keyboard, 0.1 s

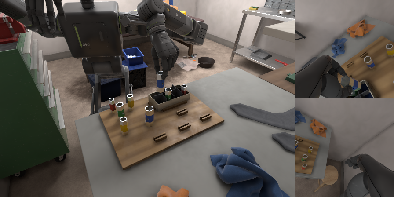R -285 130 556, 0 100 0, 8 0 -100, 96, tips 15 -12 123, 21 106 124, 4 106 125, -13 107 122, -28 104 102. L 42 299 526, -1 100 0, -46 0 89, 13, tips 15 -27 124, 15 -65 126, 6 -45 62, -10 -42 56, -22 -41 51. Camera 467, -1 61 79, 100 2 0

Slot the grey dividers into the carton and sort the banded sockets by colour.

L> f8 s1 x13
